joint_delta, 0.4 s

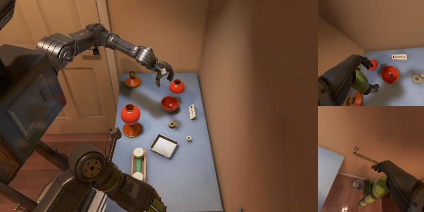R joints 77 41 -58 115 -125 99 -120, 498 -154 388, 0 0 -100, 100 0 0, 96, tips 15 -12 123, 21 106 124, 4 106 125, -13 107 122, -28 104 102. L joints -12 70 6 117 33 -87 81, 381 504 209, -1 1 -100, -53 -85 0, 56, tips 15 -11 124, 24 -82 125, 6 -83 126, -10 -40 66, -21 -39 60. Torso joints 438. Base. Camera 609 -373 1054, -18 63 -75, 96 29 1

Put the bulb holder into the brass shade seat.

R501500501500501501500500 L757355271428389468433500t500501500i500500500m500500500r500500500l500500499 B500500500
